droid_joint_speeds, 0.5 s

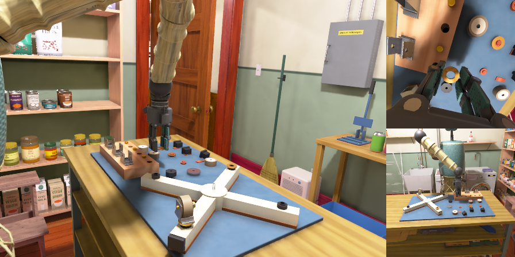R joints 119 14 43 107 -68 -48 -18, 674 13 111, 0 1 -100, 100 0 0, 34. Torso joints 743. Base. Camera 205 -921 449, 54 81 -25, 84 -54 5

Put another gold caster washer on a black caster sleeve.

[0.18, 0.33, -0.25, 0.43, -0.25, 0.14, 0.06, 1.00, 0.001, 0.000, 0.000, 0.000]
